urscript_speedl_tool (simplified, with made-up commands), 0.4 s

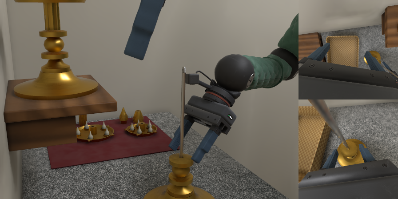R 80 309 683, -55 74 -38, -57 0 82, 66. L -13 50 409, -33 93 -12, -2 13 99, 110. Base. Camera 1205, 0 27 96, 100 0 0

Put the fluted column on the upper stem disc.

right: speedl(in_tool([-0.010, 0.117, -0.129, -0.13, 0.00, 0.14]), a=5)
right: rq_move(102)
left: speedl(in_tool([-0.001, 0.000, -0.001, 0.00, 0.00, 0.00]), a=5)
left: rq_move(0)
set_base([0.000, 0.000, 0.000])
